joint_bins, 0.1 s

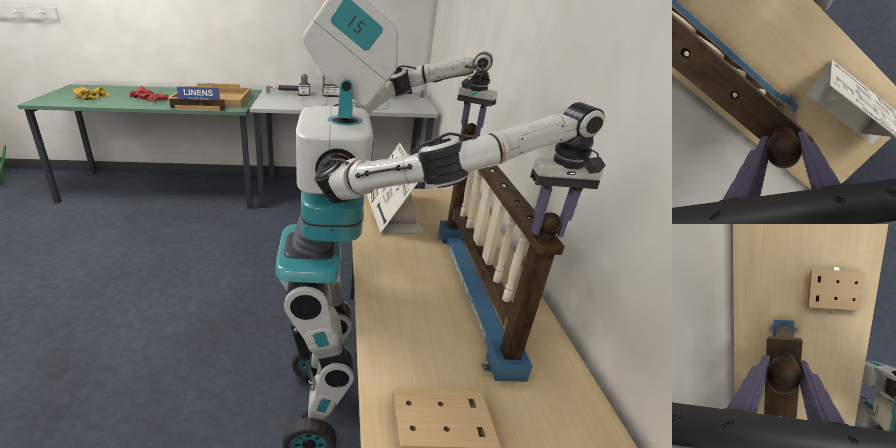R joints 123 41 -111 58 -69 104 111, 544 -371 459, -1 1 -100, -100 10 1, 44. L joints 118 39 -101 59 -75 107 -110, 551 343 458, 0 0 -100, -76 64 0, 44. Torso joints 386. Base. Camera 38 -1260 958, 1 87 -49, 100 0 3

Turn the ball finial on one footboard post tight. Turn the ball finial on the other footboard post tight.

129 128 126 130 129 127 164 68 127 130 131 130 126 128 95 67 128 128 128 128
